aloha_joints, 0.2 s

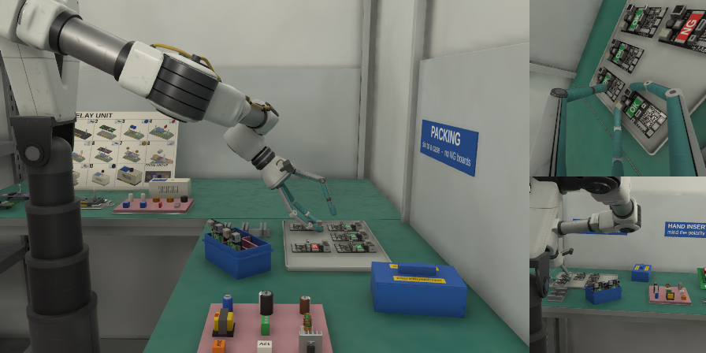R joints 66 13 -93 84 -158 73 87, 656 59 826, 69 -3 -72, -72 4 -69, 52, tips 0 -31 199, 29 16 199, -29 16 199. Torso joints 428. Camera 522 -1037 1162, -1 98 -20, 100 1 0
[1.157, 0.232, -1.617, 1.466, -2.757, 1.275, 1.522, 0.30, 0.000, -0.031, 0.199, 0.029, 0.016, 0.199, -0.029, 0.016, 0.199, 0.428]

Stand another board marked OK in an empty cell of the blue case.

[1.160, 0.232, -1.617, 1.470, -2.755, 1.281, 1.523, 0.28, 0.000, -0.031, 0.199, 0.027, 0.015, 0.199, -0.026, 0.015, 0.199, 0.428]
